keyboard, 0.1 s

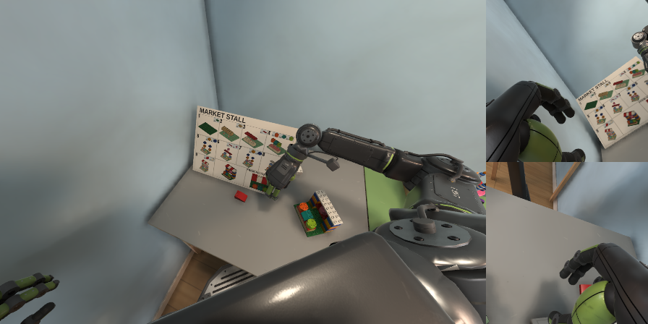R 132 516 291, 6 100 5, -76 8 -64, 44, tips 15 18 125, 24 77 126, 6 77 125, -10 40 65, -21 39 59. L -344 365 -5, 33 64 69, -29 77 -57, 42, tips 15 -18 124, 24 -76 126, 6 -75 125, -10 -40 66, -21 -39 59. Base. Head -19 51. Camera 636, 0 77 63, 100 0 0

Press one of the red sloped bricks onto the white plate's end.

R> a21 f8 w6 i1 q3 l1 x8 middle 0 -1 -1
